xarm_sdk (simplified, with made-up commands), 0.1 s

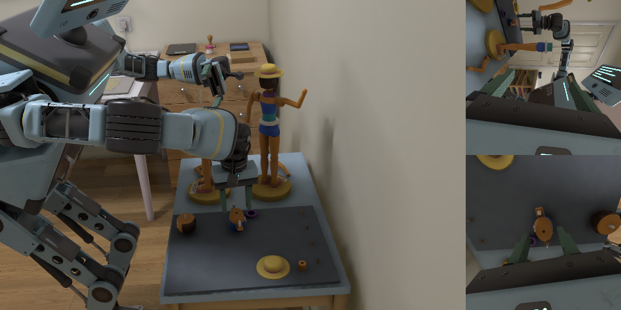R 538 -168 82, 1 -1 -100, -97 -23 0, 54. L 442 271 243, -12 -99 -6, -22 -4 97, 110. Base. Camera 595 -1066 741, -6 87 -49, 100 4 -5
right.set_servo_cartesian([538.2, -167.7, 81.8, -179.8, -0.7, -76.8])
right.set_gripper_position(416)
left.set_servo_cartesian([442.0, 270.8, 242.9, 93.7, -12.5, -7.5])
left.set_gripper_position(850)
base.move(0.0, 0.0, 0.0)

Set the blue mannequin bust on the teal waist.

right.set_servo_cartesian([538.2, -167.7, 64.8, -179.9, -0.7, -76.8])
left.set_servo_cartesian([442.0, 270.6, 242.6, 93.7, -12.5, -7.5])
